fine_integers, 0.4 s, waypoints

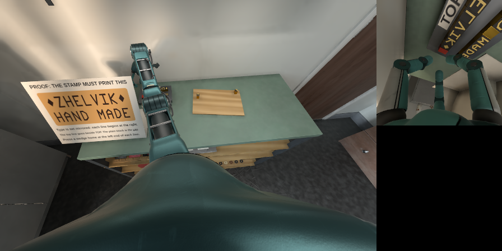R 708 213 81, -2 34 -94, -100 4 3, 32, tips 0 -24 152, 21 12 153, -21 12 152. Base. Camera 97 -6 599, 50 -5 -86, -11 -99 0
70849,21284,8082,-19961,20941,3818,3172,0,-2382,15191,2101,1213,15265,-2113,1220,15225,0,0,0

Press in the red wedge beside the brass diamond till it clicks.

70745,21671,7622,-20655,20793,2942,3170,0,-2462,15250,2116,1164,15269,-2105,1257,15221,1,1,-1
